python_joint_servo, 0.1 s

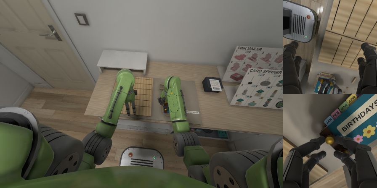R joints -10 -7 42 68 134 128 -85, 486 -129 66, 0 0 -100, -65 -76 0, 17, tips 18 -16 147, 18 17 147, -18 16 147, -18 -17 147. L joints -14 -35 80 67 57 -144 -93, 416 111 167, 0 0 -100, 97 26 0, 126, tips 18 74 147, 18 -75 147, -18 -74 147, -18 74 147. Torso joints 768. Base. Camera 100 7 819, 51 5 -86, 10 -99 0
right.servo_j([-0.170, -0.125, 0.726, 1.184, 2.345, 2.229, -1.488])
right.gripper.move(0.017)
right.move_thumb(0.018, -0.016, 0.147)
right.move_index(0.018, 0.017, 0.147)
right.move_middle(-0.018, 0.016, 0.147)
right.move_ring(-0.018, -0.017, 0.147)
left.servo_j([-0.253, -0.613, 1.388, 1.169, 1.002, -2.521, -1.625])
left.gripper.move(0.126)
left.move_thumb(0.018, 0.074, 0.147)
left.move_index(0.018, -0.075, 0.147)
left.move_middle(-0.018, -0.074, 0.147)
left.move_ring(-0.018, 0.074, 0.147)
torso.move(0.768)
base.move(0.000, 0.000, 0.000)

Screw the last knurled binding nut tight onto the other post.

right.servo_j([-0.170, -0.128, 0.725, 1.188, 2.344, 2.230, -1.479])
right.gripper.move(0.012)
right.move_thumb(0.018, -0.013, 0.146)
right.move_index(0.018, 0.014, 0.146)
right.move_middle(-0.018, 0.013, 0.146)
right.move_ring(-0.018, -0.014, 0.146)
left.move_index(0.018, -0.074, 0.147)
